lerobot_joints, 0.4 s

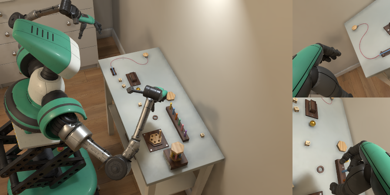R joints 72 61 -22 113 89 -91 -9, 529 -246 159, 4 -4 -100, 66 75 0, 30, tips 15 15 125, 15 76 125, 6 44 75, -10 40 66, -21 39 60. L joints 119 97 -60 136 94 -89 39, 419 312 206, 0 0 -100, -100 1 0, 96, tips 15 12 123, 21 -106 124, 4 -106 125, -13 -107 122, -28 -104 102. Torso joints 94. Base. Camera 27 -1034 1298, 32 56 -76, 89 -45 4
{"right_j1.pos": 72.4, "right_j2.pos": 61.2, "right_j3.pos": -21.7, "right_j4.pos": 112.9, "right_j5.pos": 88.5, "right_j6.pos": -90.6, "right_j7.pos": -9.5, "right_grip.pos": 31, "right_thumb_x.pos": 15.2, "right_thumb_y.pos": 15.4, "right_thumb_z.pos": 124.7, "right_index_x.pos": 15.4, "right_index_y.pos": 76.2, "right_index_z.pos": 125.5, "right_middle_x.pos": 6.0, "right_middle_y.pos": 43.9, "right_middle_z.pos": 74.6, "right_ring_x.pos": -9.7, "right_ring_y.pos": 40.1, "right_ring_z.pos": 66.2, "right_little_x.pos": -21.4, "right_little_y.pos": 39.1, "right_little_z.pos": 59.8, "left_j1.pos": 119.2, "left_j2.pos": 97.0, "left_j3.pos": -60.3, "left_j4.pos": 135.8, "left_j5.pos": 93.9, "left_j6.pos": -88.7, "left_j7.pos": 38.8, "left_grip.pos": 100, "left_thumb_x.pos": 15.1, "left_thumb_y.pos": 12.0, "left_thumb_z.pos": 123.1, "left_index_x.pos": 21.1, "left_index_y.pos": -105.7, "left_index_z.pos": 124.2, "left_middle_x.pos": 4.0, "left_middle_y.pos": -106.2, "left_middle_z.pos": 125.3, "left_ring_x.pos": -12.5, "left_ring_y.pos": -106.9, "left_ring_z.pos": 121.6, "left_little_x.pos": -28.1, "left_little_y.pos": -104.4, "left_little_z.pos": 102.2, "t1.pos": 93.7, "forward.pos": 0.0, "left.pos": 0.0, "turn_left.pos": 0.0}

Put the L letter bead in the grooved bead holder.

{"right_j1.pos": 76.9, "right_j2.pos": 50.0, "right_j3.pos": -26.0, "right_j4.pos": 102.0, "right_j5.pos": 98.9, "right_j6.pos": -99.9, "right_j7.pos": -43.0, "right_grip.pos": 15, "right_thumb_x.pos": 15.1, "right_thumb_y.pos": 27.5, "right_thumb_z.pos": 122.7, "right_index_x.pos": 15.5, "right_index_y.pos": 60.9, "right_index_z.pos": 123.5, "right_middle_x.pos": 6.0, "right_middle_y.pos": 43.8, "right_middle_z.pos": 73.5, "right_ring_x.pos": -9.7, "right_ring_y.pos": 40.1, "right_ring_z.pos": 65.2, "right_little_x.pos": -21.4, "right_little_y.pos": 39.1, "right_little_z.pos": 58.8, "left_j1.pos": 123.4, "left_j2.pos": 102.1, "left_j3.pos": -64.2, "left_j4.pos": 135.6, "left_j5.pos": 95.6, "left_j6.pos": -88.5, "left_j7.pos": 33.5, "left_grip.pos": 100, "left_thumb_x.pos": 15.1, "left_thumb_y.pos": 12.0, "left_thumb_z.pos": 123.1, "left_index_x.pos": 21.1, "left_index_y.pos": -105.7, "left_index_z.pos": 124.2, "left_middle_x.pos": 4.0, "left_middle_y.pos": -106.2, "left_middle_z.pos": 125.3, "left_ring_x.pos": -12.5, "left_ring_y.pos": -106.9, "left_ring_z.pos": 121.6, "left_little_x.pos": -28.1, "left_little_y.pos": -104.4, "left_little_z.pos": 102.2, "t1.pos": 94.0, "forward.pos": 0.0, "left.pos": 0.0, "turn_left.pos": 0.0}
